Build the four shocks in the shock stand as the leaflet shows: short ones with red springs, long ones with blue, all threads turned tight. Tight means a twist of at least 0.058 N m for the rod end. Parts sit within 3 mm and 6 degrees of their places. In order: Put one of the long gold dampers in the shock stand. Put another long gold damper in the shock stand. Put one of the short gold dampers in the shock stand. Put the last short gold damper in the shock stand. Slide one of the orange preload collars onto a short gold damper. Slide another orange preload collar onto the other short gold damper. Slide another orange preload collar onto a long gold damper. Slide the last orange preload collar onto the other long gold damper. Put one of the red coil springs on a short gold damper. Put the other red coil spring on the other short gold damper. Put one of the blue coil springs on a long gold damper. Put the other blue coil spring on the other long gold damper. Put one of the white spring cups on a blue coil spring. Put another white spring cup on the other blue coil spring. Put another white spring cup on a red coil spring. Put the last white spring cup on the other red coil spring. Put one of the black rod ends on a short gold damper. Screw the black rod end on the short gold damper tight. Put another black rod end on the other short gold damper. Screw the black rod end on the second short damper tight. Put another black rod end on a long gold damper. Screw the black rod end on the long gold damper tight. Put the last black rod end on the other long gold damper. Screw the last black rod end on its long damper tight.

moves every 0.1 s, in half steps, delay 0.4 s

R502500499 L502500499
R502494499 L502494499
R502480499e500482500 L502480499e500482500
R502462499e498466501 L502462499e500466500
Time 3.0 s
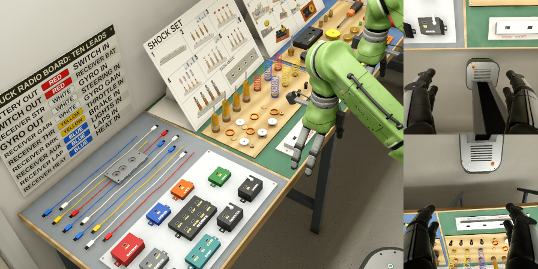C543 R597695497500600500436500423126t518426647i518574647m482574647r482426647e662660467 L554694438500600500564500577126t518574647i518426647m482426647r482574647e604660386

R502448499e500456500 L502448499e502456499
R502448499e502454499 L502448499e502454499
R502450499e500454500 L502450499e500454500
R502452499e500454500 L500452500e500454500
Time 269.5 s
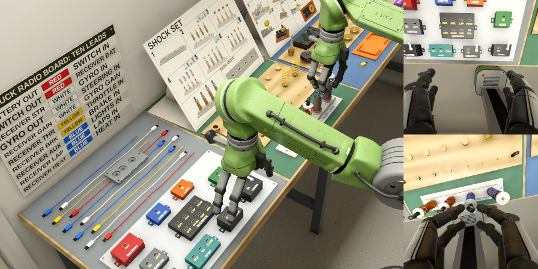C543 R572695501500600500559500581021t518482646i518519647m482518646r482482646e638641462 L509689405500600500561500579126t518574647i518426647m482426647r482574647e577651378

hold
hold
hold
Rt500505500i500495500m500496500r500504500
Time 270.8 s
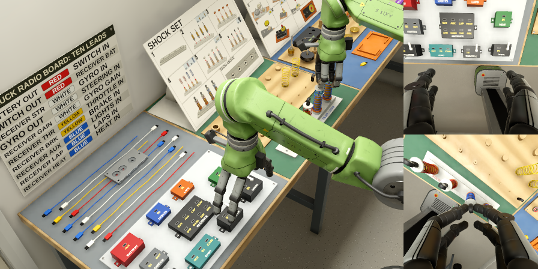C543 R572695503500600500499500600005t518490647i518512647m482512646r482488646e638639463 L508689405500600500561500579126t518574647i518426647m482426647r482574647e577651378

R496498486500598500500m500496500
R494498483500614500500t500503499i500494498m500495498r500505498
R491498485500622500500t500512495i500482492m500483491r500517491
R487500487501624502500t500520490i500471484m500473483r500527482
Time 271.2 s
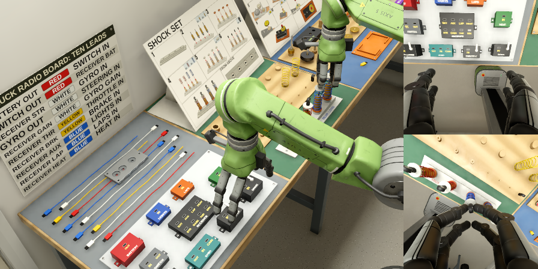C543 R572695502500600500523500597007t518489646i518512646m482508646r482493647e638641462 L508689405500600500561500579126t518574647i518426647m482426647r482574647e577651378

R484498493501624502500t500521488i500471482m500471481r500529480
R484498496500622500500i500471483r500529481
R484498500500622500500t500520489
R485498502500624500500
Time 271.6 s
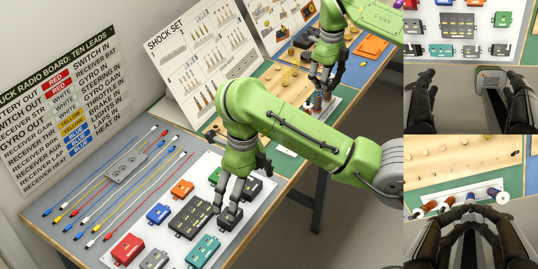C543 R570695499500600500588500548002t518491646i518509646m482506645r482495646e636645462 L508689405500600500561500579126t518574647i518426647m482426647r482574647e577651378

R485498507500624500500
R487498510500622500500
R489498513501622502500
R493498516501624502500
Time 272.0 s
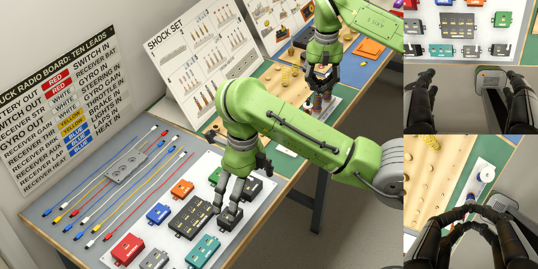C543 R566695499500600500593500464001t518491645i518509645m482505645r482496645e633649463 L508689405500600500561500579126t518574647i518426647m482426647r482574647e577651378

R499498517500624500500
R503498517500622500500
R506498517500622500500
R509498518500624500500
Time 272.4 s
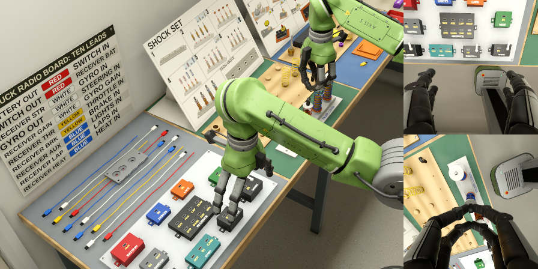C543 R564695502500600500532500405001t518491645i518509645m482505645r482496645e629652466 L508689405500600500561500579126t518574647i518426647m482426647r482574647e577651378

R514498515500622500500
R516498511500622500500e503510505
R520498509500624500500e508502502
R520498506500624500500
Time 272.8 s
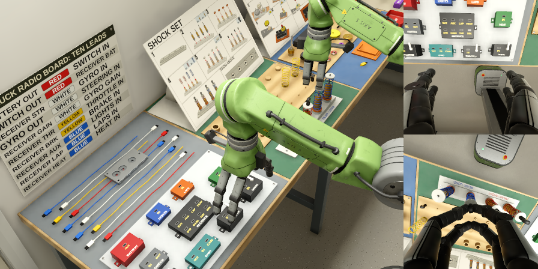C543 R564695506500600500448500415001t518491645i518509645m482505645r482496645e628655468 L508689405500600500561500579126t518574647i518426647m482426647r482574647e577651378

R521498499500622500500
R521500496500622500500
R519500493500622500500
R517498490500622500500
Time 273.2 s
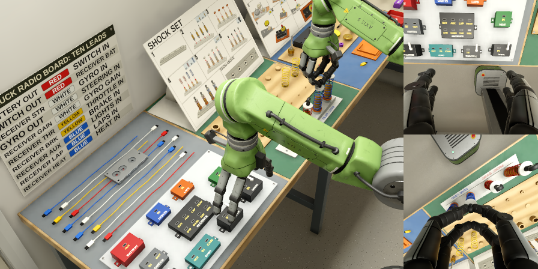C543 R567695508500600500401500485001t518491645i518509645m482505645r482496645e629657468 L508689405500600500561500579126t518574647i518426647m482426647r482574647e577651378

R515498486500622500500
R512498486500620500500
R508498483500608500500
R505498485500588500500
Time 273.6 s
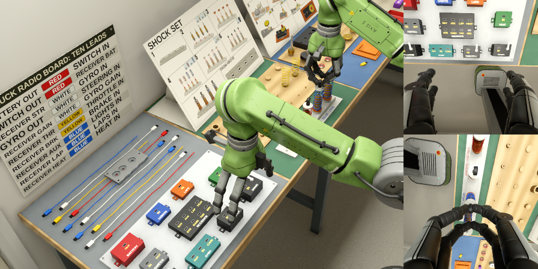C543 R571695507500600500424500566001t518491645i518509645m482505645r482496645e632660467 L508689405500600500561500579126t518574647i518426647m482426647r482574647e577651378

R504498491500554500500
hold
hold
R502500499498500501500
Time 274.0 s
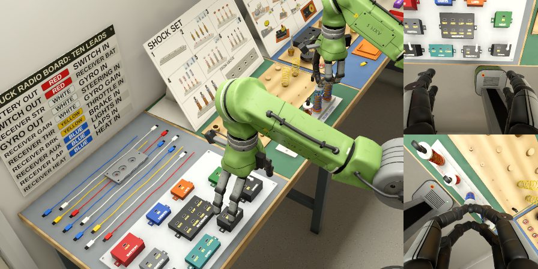C543 R572695504500600501490499600001t518491645i518509645m482505645r482496645e633660465 L509689405500600500561500579126t518574647i518426647m482426647r482574647e577651378

hold
hold
Rt500515493i500478489m500478488r500522488
Rt500505498i500492497m500492497r500508497
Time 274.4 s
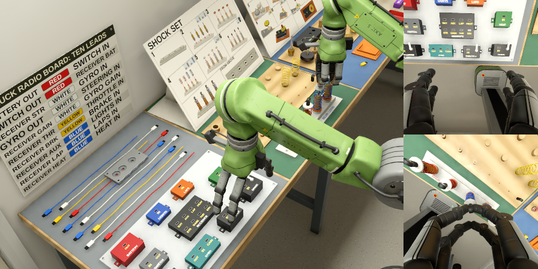C543 R572695503500600500500500600001t518491645i518509645m482505645r482496645e634660465 L508689405500600500561500579126t518574647i518426647m482426647r482574647e577651378

Rt500499500i500501500m500501500r500499500
R502498499500494500500t500499500m500501500
R502498503500464500500t500499499i500501499m500501499r500499499
R501498509500430500500t500498499i500502499m500502499r500498499
R498498515500402500500t500494500i500506500m500507500r500493500
R493498516500386500500t500492501i500508501m500509501r500490501
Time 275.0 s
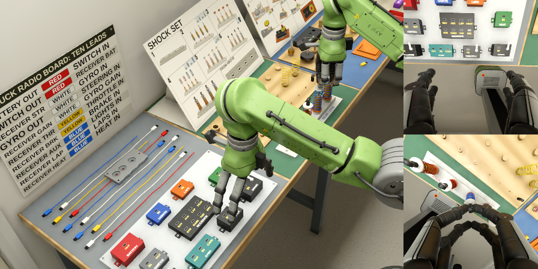C543 R572695503500600500498500600005t519489646i518511646m482507646r482494646e634660465 L508689405500600500561500579126t518574647i518426647m482426647r482574647e577651378

R490498515501378502500t500495501i500506501m500508501r500491501
R488498512501376502500m500505501r500494501
R485498507501378502500
R483498503500378500500m500502500r500498500
